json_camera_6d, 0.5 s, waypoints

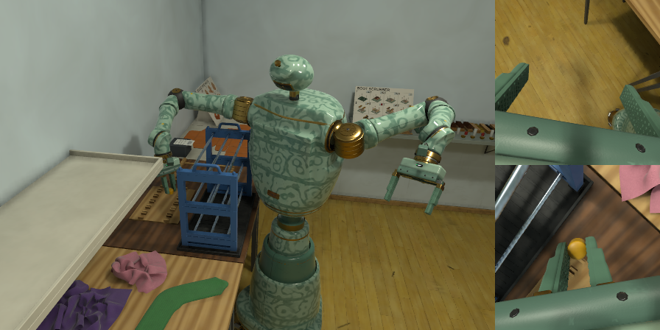R -311 99 1512, 14 95 28, -73 29 -62, 21. L 447 106 1045, -42 90 -8, -62 -23 75, 110. Base. Camera 1004, 2 -89 -46
{"right": {"position": [-0.311, 0.099, 1.512], "rotation": [0.670, 0.117, -0.733, -0.729, 0.290, -0.620], "gripper": 0.021}, "left": {"position": [0.447, 0.106, 1.045], "rotation": [-0.658, -0.365, -0.659, -0.623, -0.228, 0.748], "gripper": 0.110}, "base": [0.000, 0.000, 0.000]}

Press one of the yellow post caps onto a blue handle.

{"right": {"position": [-0.241, -0.048, 1.413], "rotation": [0.596, 0.147, -0.789, -0.792, 0.269, -0.548], "gripper": 0.000}, "left": {"position": [0.447, 0.106, 1.045], "rotation": [-0.658, -0.365, -0.659, -0.623, -0.228, 0.748], "gripper": 0.110}, "base": [0.000, 0.000, 0.001]}
